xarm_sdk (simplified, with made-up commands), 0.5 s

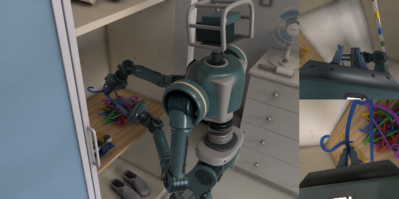R 586 89 230, 57 22 -79, -40 -77 -50, 10. L 419 170 273, 94 7 33, -23 -61 76, 36. Base. Camera -388 1064 1084, 48 -68 -55, -82 -57 -1
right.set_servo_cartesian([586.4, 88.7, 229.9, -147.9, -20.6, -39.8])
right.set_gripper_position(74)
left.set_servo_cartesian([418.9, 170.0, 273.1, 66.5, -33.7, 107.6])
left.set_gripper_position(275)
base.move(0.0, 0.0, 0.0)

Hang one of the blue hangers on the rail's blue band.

right.set_servo_cartesian([562.0, 129.1, 267.9, -145.4, -18.8, -37.4])
right.set_gripper_position(0)
left.set_servo_cartesian([414.0, 146.7, 237.7, 75.7, -21.4, 95.2])
base.move(-0.2, 0.1, 0.0)
